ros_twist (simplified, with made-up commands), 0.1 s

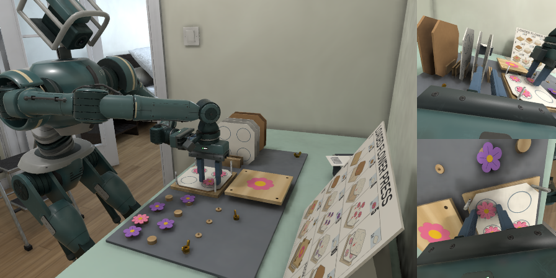R 588 -47 802, 0 0 -100, -100 0 0, 43. L 478 158 844, 100 -1 1, -1 -100 1, 19. Base. Camera 959 -818 1232, -41 85 -33, 91 42 -4

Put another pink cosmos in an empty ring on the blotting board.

right_twist: {linear: {x: 0.003, y: 0.004, z: -0.002}, angular: {x: 0.00, y: 0.00, z: 0.00}}
right_gripper: {position: 0.041}
left_twist: {linear: {x: 0.000, y: 0.000, z: 0.000}, angular: {x: 0.00, y: 0.00, z: 0.00}}
left_gripper: {position: 0.019}
cmd_vel: {linear: {x: 0.000, y: 0.000}, angular: {z: 0.00}}
